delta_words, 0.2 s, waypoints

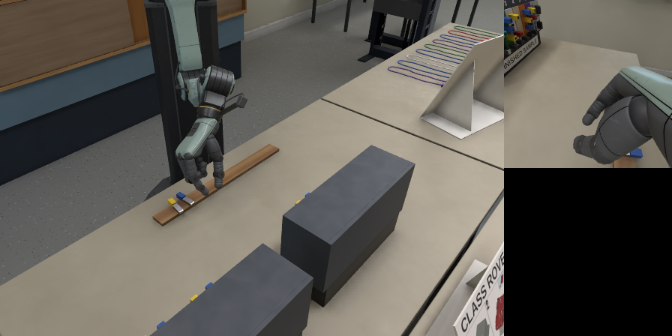R -102 652 790, 30 88 -36, -77 0 -63, 9, tips 20 36 149, 21 76 150, 8 52 90, -13 48 80. Base. Camera 754, 0 60 80, 100 0 0

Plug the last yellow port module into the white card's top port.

R left 47 down 15 away 20 cw 2 close 1t500500500i500500500m500500500r500500500
